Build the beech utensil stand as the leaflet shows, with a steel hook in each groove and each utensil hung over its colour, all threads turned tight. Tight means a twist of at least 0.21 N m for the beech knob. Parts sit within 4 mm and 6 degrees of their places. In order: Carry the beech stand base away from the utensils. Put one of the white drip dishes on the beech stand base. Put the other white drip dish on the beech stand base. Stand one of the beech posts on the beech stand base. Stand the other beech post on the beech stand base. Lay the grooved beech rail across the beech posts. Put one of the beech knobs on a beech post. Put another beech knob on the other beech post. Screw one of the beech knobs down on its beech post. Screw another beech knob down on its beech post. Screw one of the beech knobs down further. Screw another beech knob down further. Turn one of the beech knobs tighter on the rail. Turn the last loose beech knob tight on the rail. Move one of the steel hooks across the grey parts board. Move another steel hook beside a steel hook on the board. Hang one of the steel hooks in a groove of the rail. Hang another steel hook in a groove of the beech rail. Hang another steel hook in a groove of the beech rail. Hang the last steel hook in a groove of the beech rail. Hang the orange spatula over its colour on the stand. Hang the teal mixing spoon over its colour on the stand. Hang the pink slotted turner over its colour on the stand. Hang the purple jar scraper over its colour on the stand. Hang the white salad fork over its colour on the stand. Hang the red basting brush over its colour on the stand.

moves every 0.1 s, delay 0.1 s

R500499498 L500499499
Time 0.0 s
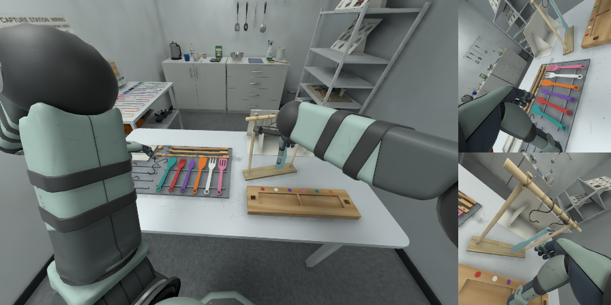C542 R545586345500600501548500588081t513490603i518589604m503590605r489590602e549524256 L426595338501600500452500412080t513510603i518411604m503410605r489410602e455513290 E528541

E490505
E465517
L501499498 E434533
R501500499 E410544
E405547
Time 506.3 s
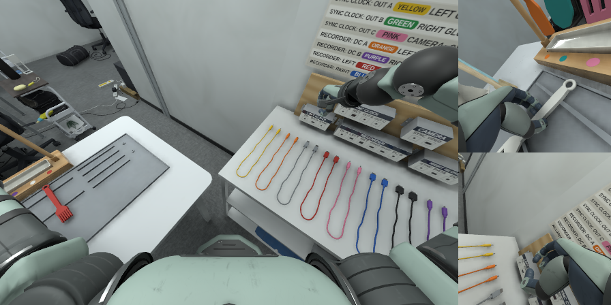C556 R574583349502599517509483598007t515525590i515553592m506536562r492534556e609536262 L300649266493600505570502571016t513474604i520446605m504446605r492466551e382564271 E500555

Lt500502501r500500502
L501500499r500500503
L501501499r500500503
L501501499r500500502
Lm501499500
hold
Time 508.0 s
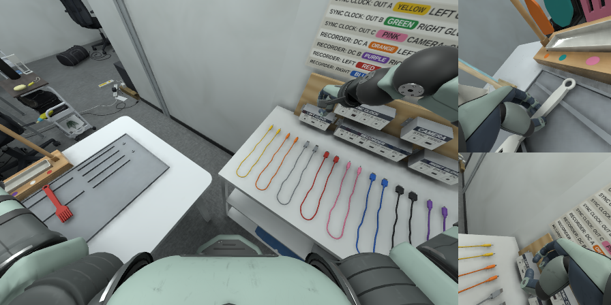C556 R574583349502599517509483598007t515525590i515553592m506536562r492534556e609536262 L300650266493600505570502571010t513470604i519448605m505448604r492466553e382564271 E500555

Lt504472485i498517493m499514493r500500498
Lt503476489i499514495m499512495r500500498
Lt502480492i499512496m499510496r500500498
L501496500t502484494i498509497m499508497r500500498
L501489500t501487495i498508497m499507497r500499498
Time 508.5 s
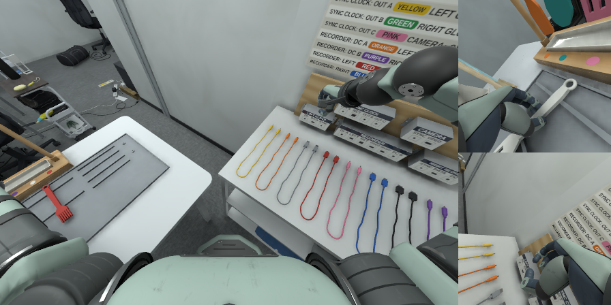C556 R574583349502599517509483598007t515525590i515553592m506536562r492534556e609536262 L300650266493600505570502571010t513471604i520448605m505448605r492466550e382564271 E500555

L501480499t501489496i499507498m500506498r500499498
L501471500
L502466504502499503500t502485495i499509497m500508497r500499499
L503462511505497507500t502481493i498511496m499510496r500499499
L505464517508497511500t502480492
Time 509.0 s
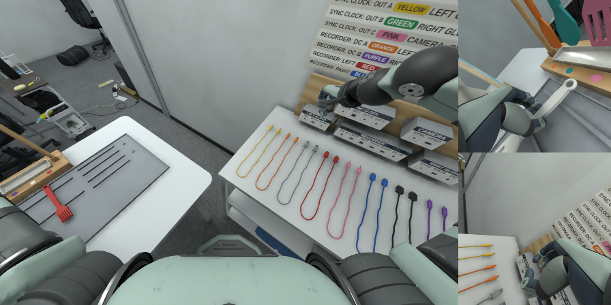C556 R574583349502599517509483598007t515525590i515553592m506536562r492534556e609536262 L300635269488599508569502572011t512472604i520448605m505448605r491465547e385552271 E500555

L506469522510496513500r500499499
L506473524511496515500t502481493
L507474525511496515500e516481508
L508473525512497515500e516482508
L509471524512497516500
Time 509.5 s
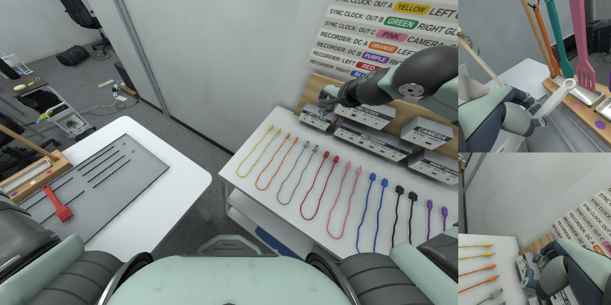C556 R574583349502599517509483598007t515525590i515553592m506536562r492534556e609535262 L303620282462589525563505577011t512472604i519448605m504448605r491464547e393539273 E500555

L510469522512497515500
L511468521513498515500t502483494i499510497m500508496
L513466520513499515500
L514464518513500515500t502484494i499509497
L515463517513501514500
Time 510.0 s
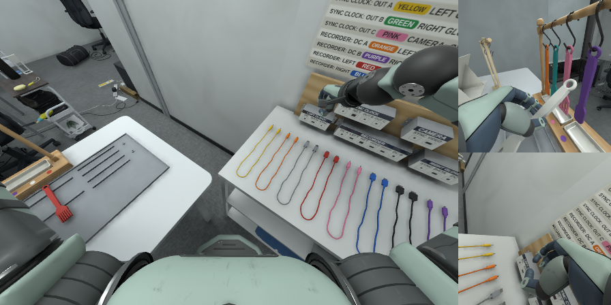C556 R574583349502599517509483598007t515525590i515553592m506536562r492534556e609535262 L308602294439567543560503580011t512472604i519449605m505448605r491464547e402529274 E500555

L515462517514501514500t502485495i499508497m500507497
L509469519512501513500
L498482522510500511500
L490495521506500507500t502484494
L487504515503500503500
